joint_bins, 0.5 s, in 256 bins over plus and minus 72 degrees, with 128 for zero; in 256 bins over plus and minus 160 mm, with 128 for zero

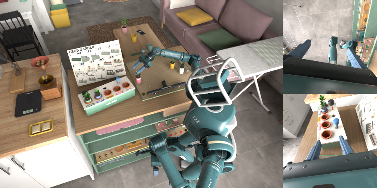R joints 129 100 -115 99 -59 54 -40, 472 -461 188, 73 46 -50, 54 -84 0, 54. L joints 114 64 -89 124 -68 103 -117, 339 250 178, 0 0 -100, 0 -100 0, 110. Torso joints 275. Base. Camera 384 665 1174, 3 -66 -75, -100 -3 -2

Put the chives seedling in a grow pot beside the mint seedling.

131 158 150 122 126 166 112 126 128 128 128 128 128 128 128 255 127 128 128 128
